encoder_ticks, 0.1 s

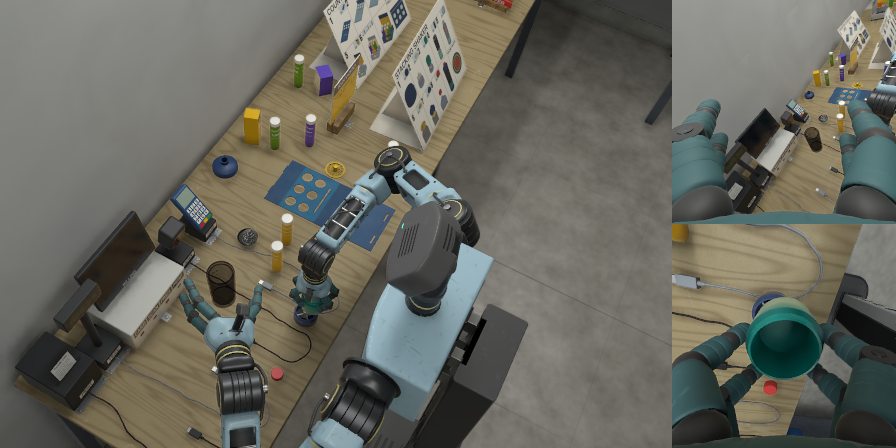R joints 61 41 -91 123 61 -86 -107, 324 -95 121, 0 0 -100, -98 -19 1, 57, tips 20 -36 130, 19 37 131, -19 24 130, -19 -24 130. L joints 13 66 36 141 -74 67 -104, 379 190 575, 65 -71 -29, -76 -55 -35, 112, tips 19 66 131, 19 -66 131, -19 -66 131, -19 66 131. Torso joints 861. Base. Camera -11 645 1737, 20 -51 -84, -88 -48 7
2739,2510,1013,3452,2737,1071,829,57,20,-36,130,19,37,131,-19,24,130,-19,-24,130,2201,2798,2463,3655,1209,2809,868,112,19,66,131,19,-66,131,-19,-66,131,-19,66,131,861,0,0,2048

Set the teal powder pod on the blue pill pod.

2759,2433,968,3421,2727,1085,662,42,18,1,117,21,-17,103,-16,-13,111,-16,12,112,2199,2795,2463,3656,1208,2810,868,112,19,66,131,19,-66,131,-19,-66,131,-19,66,131,862,0,0,2048
